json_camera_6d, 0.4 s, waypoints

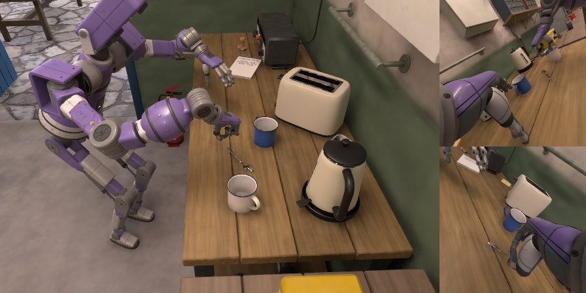R 23 -27 1111, 2 75 66, 80 -41 44, 0, tips 18 39 106, 20 51 107, 6 44 68, -10 41 60. L -9 -257 1331, 27 87 42, -68 -13 72, 96, tips 15 12 123, 21 -106 124, 4 -106 125, -13 -107 122. Camera 1691, -2 -75 -66
{"right": {"position": [0.023, -0.027, 1.111], "rotation": [-0.599, -0.517, 0.612, 0.801, -0.406, 0.441], "gripper": 0.000, "thumb": [0.018, 0.039, 0.106], "index": [0.020, 0.051, 0.107], "middle": [0.006, 0.044, 0.068], "ring": [-0.010, 0.041, 0.060]}, "left": {"position": [-0.009, -0.257, 1.331], "rotation": [-0.678, 0.477, -0.560, -0.685, -0.132, 0.717], "gripper": 0.096, "thumb": [0.015, 0.012, 0.123], "index": [0.021, -0.106, 0.124], "middle": [0.004, -0.106, 0.125], "ring": [-0.013, -0.107, 0.122]}}

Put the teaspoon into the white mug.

{"right": {"position": [0.043, -0.008, 1.134], "rotation": [-0.598, -0.517, 0.612, 0.801, -0.406, 0.441], "gripper": 0.010, "thumb": [0.017, 0.028, 0.107], "index": [0.018, 0.067, 0.108], "middle": [0.006, 0.044, 0.074], "ring": [-0.010, 0.040, 0.066]}, "left": {"position": [-0.009, -0.257, 1.331], "rotation": [-0.678, 0.477, -0.560, -0.685, -0.132, 0.717], "gripper": 0.096, "thumb": [0.015, 0.012, 0.123], "index": [0.021, -0.106, 0.124], "middle": [0.004, -0.106, 0.125], "ring": [-0.013, -0.107, 0.122]}}
